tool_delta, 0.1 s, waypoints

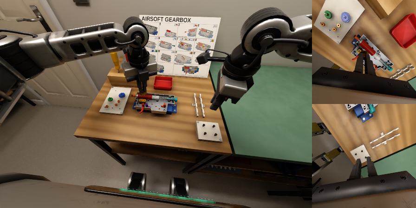R 193 286 226, 0 100 0, 37 0 93, 18. L -56 325 333, -1 100 0, 92 1 40, 6. Base. Head 6 52. Camera 438, 0 79 62, 100 0 0

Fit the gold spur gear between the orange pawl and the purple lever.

R500500500500500500500 L448539534499499500494 B500500500 E497500
